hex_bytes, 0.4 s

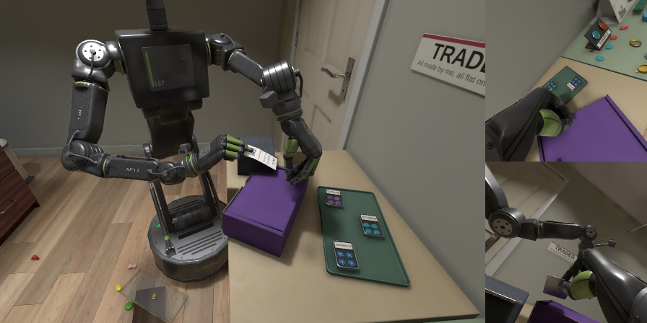R 17 349 561, 95 26 15, 28 -96 -8, 0, tips 15 39 125, 17 50 125, 6 44 66, -10 41 59, -21 40 53. L 116 342 433, -25 96 -11, -88 -18 44, 0, tips 14 -44 124, 21 -54 125, 4 -52 125, -13 -51 122, -27 -53 109. Base. Camera 481, 0 56 83, 100 0 0

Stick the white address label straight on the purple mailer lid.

41E95C8A28CB5F1937FF7800800800800800800800800800800800800800800800800800800800800800FFF800800800800800800800800800800800800800800800800800800
